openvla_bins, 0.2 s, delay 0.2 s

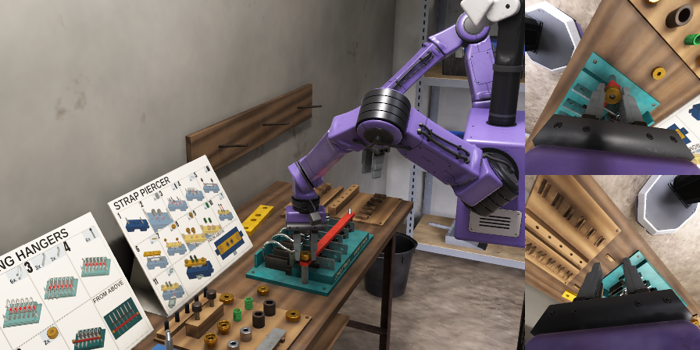R 331 -11 1830, -1 93 37, 48 33 -81, 38. L 107 197 1507, 1 95 32, -100 1 0, 29. Base. Camera 759, -2 -95 -32

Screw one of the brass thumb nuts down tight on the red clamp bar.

128 128 128 128 128 128 103 129 128 128 130 209 156 62 128 128 128
